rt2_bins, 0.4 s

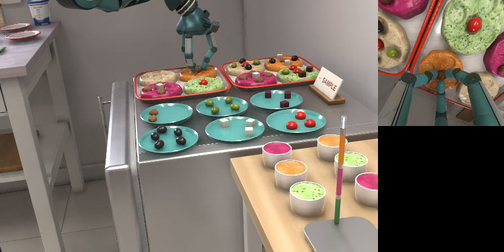R 461 442 888, 0 0 -100, -97 -23 0, 19, tips 0 -17 153, 16 9 152, -15 9 153. Base. Camera 601 -752 1235, -14 90 -41, 99 11 -8

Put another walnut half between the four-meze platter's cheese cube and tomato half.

0 122 109 142 128 128 115 213 128 126 128 129 129 128 127 129 128 128 128 128
